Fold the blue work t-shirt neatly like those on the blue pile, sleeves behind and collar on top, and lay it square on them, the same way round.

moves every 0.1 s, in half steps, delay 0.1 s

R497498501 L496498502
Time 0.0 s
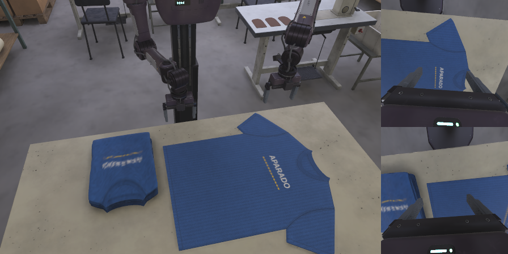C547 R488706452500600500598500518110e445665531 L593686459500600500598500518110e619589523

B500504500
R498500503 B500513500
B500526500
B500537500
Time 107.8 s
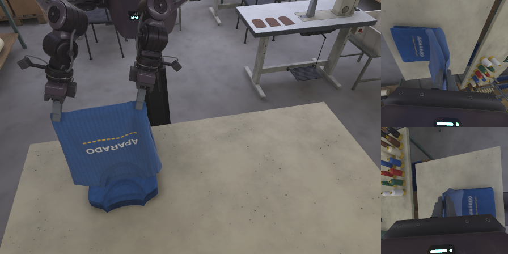C547 R400640385471591469480526594008e376561466 L459640398472591469520474405008e522569483

R508500467494500499500 L508500467493500500500
R508504467492500498500 L508504467491500499500
R509508470491500499500 L509508470492500498500
R507508472491500499500 L507508472492500498500
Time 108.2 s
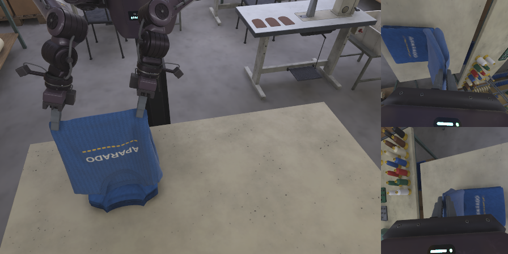C547 R401641377473589465480531593008e380564464 L460641390472589465520469407008e519571481

R507508472492500498500 L509508470491500499500
R509508470492500498500 L509510470491500499500
R509510470493500500500 L509510470493500500500
R507510472493500500500 L510510471494500499500
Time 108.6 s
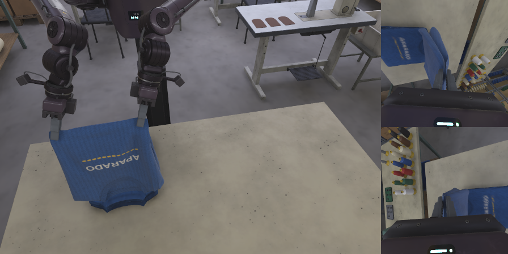C547 R402643370473588460480536591008e383567462 L462644383473588460519464409008e516574479

R506512474492500498500e517532482 L508512475492500498500
R505516475492500498500e513538482 L506516478492500498500
R503520479494500499500e513540482 L505520480494500499500
R507522481494500499500e516538484 L505522480493500500500
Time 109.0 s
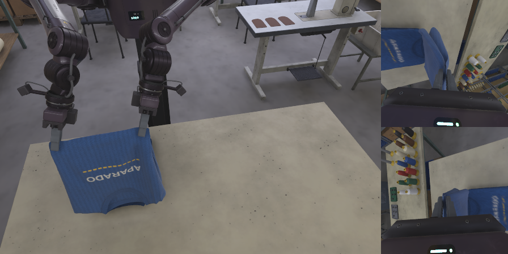C547 R404647363474586456481540589008e385572459 L463647376474586456519460410008e512578478

R506524482494500499500e515536486 L507524481493500500500
R505526487494500499500e513536487 L507528488494500499500
R502526492e512534488 L507528492
R502530497496500500500 L504530498
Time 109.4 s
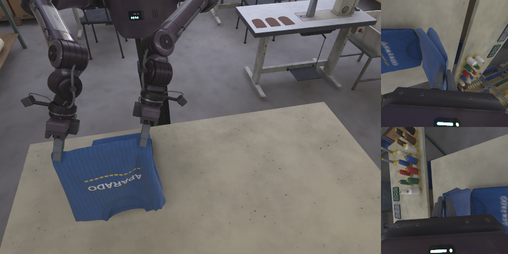C547 R404653359475585453481544588008e386579456 L464654371475584453518456412008e510582476

R503528499 L503528499496500500500
R501516503 L503518502
R502502504
hold
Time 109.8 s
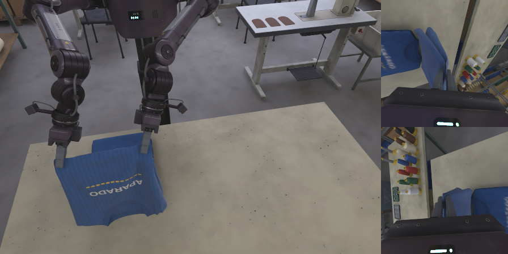C547 R404659357475584451481545587008e386583455 L464659370475584451518454413008e510586475

hold
hold
hold
R499498506 L501498505
R499498506 L500498507
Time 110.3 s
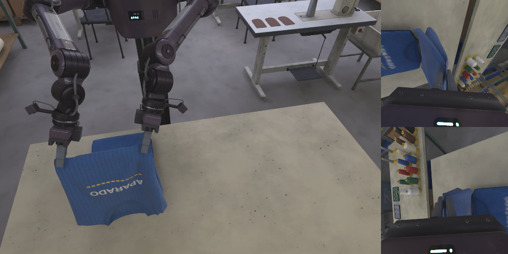C547 R405658358475584451481545587008e386583455 L464659370475584451518454413008e510586475

hold
hold
hold
hold
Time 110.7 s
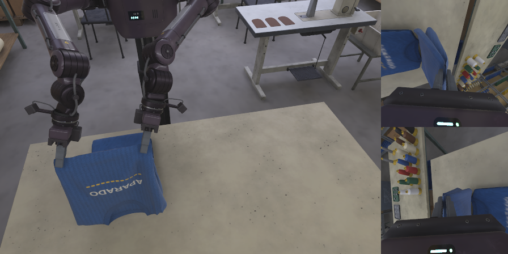C547 R404659358475584451481545587008e385583455 L464659370475584451518454413008e510586475

hold
hold
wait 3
R499508513497500501500e493520496 L502508513
R497518521e478526498 L501518522
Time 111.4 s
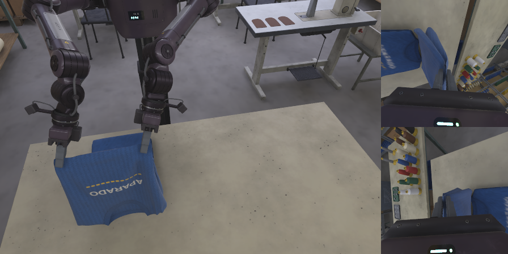C547 R404659358475584451481545587008e385583455 L464659370475584451518454413008e510586475

R496524523498500499500 L499522525497498501500e510504499
R498522522498500499500 L497522524
R499520525 L499520525498500499500
R496518526497500501500 L499520525498502499500
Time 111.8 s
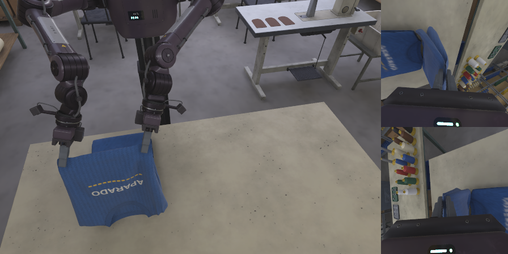C547 R403664362476583450481546587008e379585456 L463664375476583450519453414008e514586476

R498518527 L499518525497500501500
R495516527498500499500 L497516528497500501500
R495516527497500498500 L497516528
R495516527 L497516528497500498500
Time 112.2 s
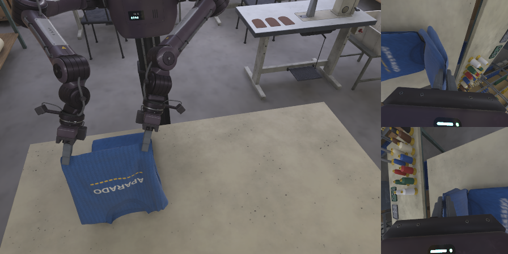C547 R402668367476582449481548586008e374586457 L462668380476582449518452414008e518586476

R496516526497500501500 L497518528
R498516527 L498518527497500501500
R498516527498500499500 L498518527
R498516527 L498516527498500499500
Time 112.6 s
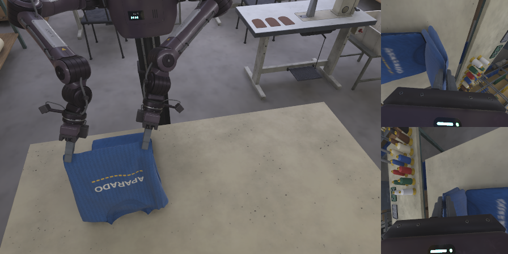C547 R401672372476582447481549585008e369587458 L461672384476582447518451415008e522587477

R495518527497500501500 L498516527498500499500
R495518527 L496516526497500501500e503506499
R496516526498502499500 L496516526497500501500e500502500
R496516526 L498516527e501508498
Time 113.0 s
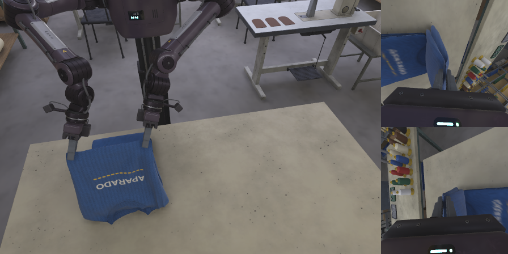C547 R400677377476581446482551584008e365589459 L460677390476581446518449416008e524588477

R498516527498500499500 L498518527498500499500
R498516527 L498518527
R498518527497500501500 L498518527498500499500
R496518526 L498518527
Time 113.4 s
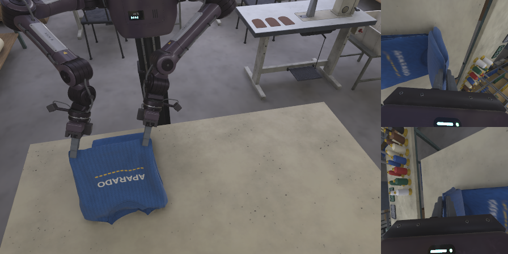C547 R399680382477581446482552584008e362590460 L459681395477580445518448416008e525588478

R496516526 L498518527497500501500
R496516526498500499500 L496518526
R496516526 L496516526498500499500
R496518526497500501500e499502502 L497516524497500498500
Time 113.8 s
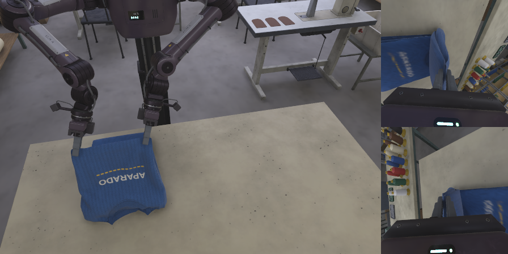C547 R398685388477580444482553583008e359592461 L458686400477580444518447417008e527590478

R496518526e496508502 L498518527
R498516527498500499500e490520501 L498518527497500501500
R496516526498500499500e485524505 L498516527
R496516526497500501500e490520506 L498518527
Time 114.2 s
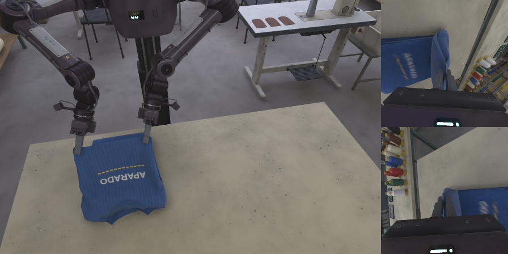C547 R397690393477579443483554582008e357594463 L457690405477579443518446418008e527592478

R496516526497500501500 L496516526498500499500
R496518526 L496518526
R496518526498500499500 L496518526497500501500e493510496
R499516525 L497516524
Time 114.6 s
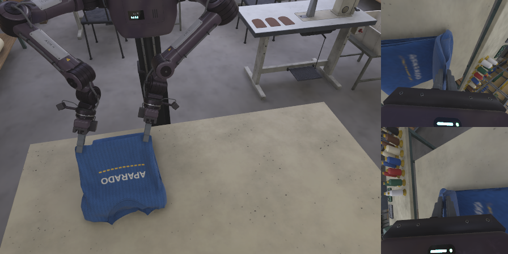C547 R396694398477578442482555582008e354597464 L456694411478578442518445418008e527594478

R498508515 L500508516
R500500507
hold
hold
hold
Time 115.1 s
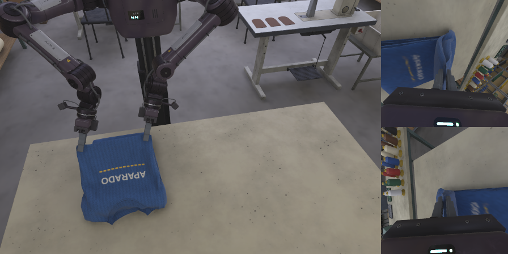C547 R395696400477578442483555581008e353598465 L455696413477578442518444419008e527595477

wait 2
R502498501 L502498501
hold
R503498502 L501498503
hold
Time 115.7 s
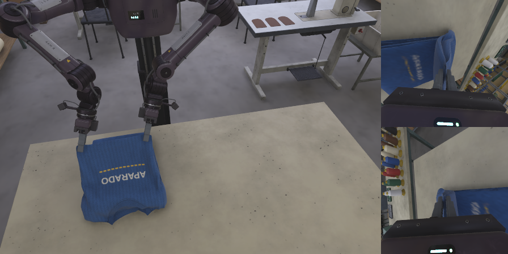C547 R396696400477578442483555581008e353598465 L455696413477578442518444419008e527595477

hold
hold
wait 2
R499506513497500501500 L500506512498500499500
R498514522 L498514522e503520499
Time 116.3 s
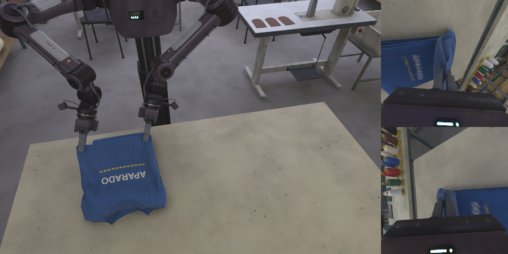C547 R396696400477578442483556581008e353598464 L455696413478578441518444419008e527595477

R496516526497500501500 L496518526497500501500e512534503
R496516526497500498500 L496516526e510530499
R496518526e482524510 L496516526497502501500
R495516525497500501500e488524509 L497516524497500498500
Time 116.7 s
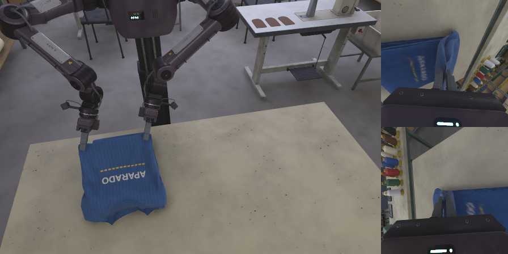C547 R395700405478577440483557580008e351600466 L454700418477577441518443420008e529600478

R495518527497500501500 L498518527497500498500
R497516524 L495518527
R497516524498500499500 L498518527497500501500
R498516527497500501500 L499518525
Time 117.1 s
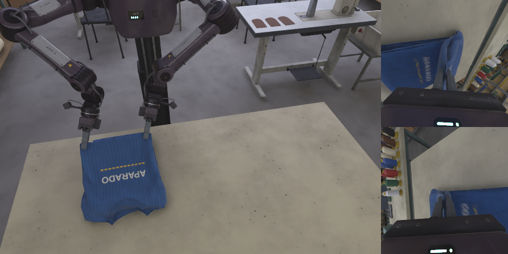C547 R393704410478576439483558579008e349604467 L453704423478576439517441421008e528602477

R496518526497500501500e495520509 L496518526
R496518526e484522511 L494518526498500499500e498524499
R495516527498500499500 L496516526e509532505
R496516526497500498500 L499516525497500501500e509526505
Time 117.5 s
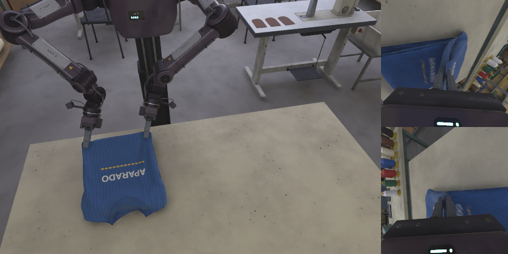C547 R392709415478575438483559579008e346607470 L452709428478576438517440421008e528606478

R497516524 L499516525497500501500
R499516525497500501500e491516507 L497518524496500500500
R496518526497500501500e488520512 L496518526
R496518526e491514507 L495518527
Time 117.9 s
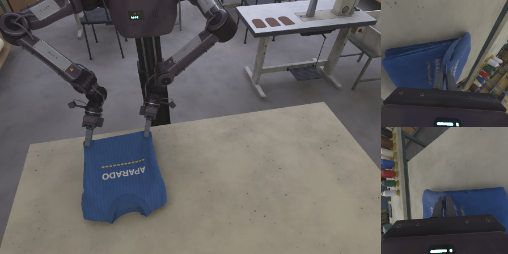C547 R392713420478574437483561577008e344609471 L451713433478574436517439423008e528611478

R496516526498500499500e491510507 L496516526498500499500
R496516526e491514511 L496516526e500524504
R496516526497500501500e496512507 L496518526497500501500e508532510
R497516524496500500500e497510505 L500516523497500501500e503526507
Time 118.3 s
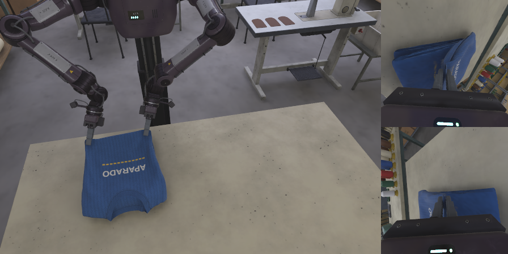C547 R390717425478574436484562577008e342612474 L450717438479574436517438423008e527615478

R501508514 L501510514e499512502
R500502507
L501498503
hold
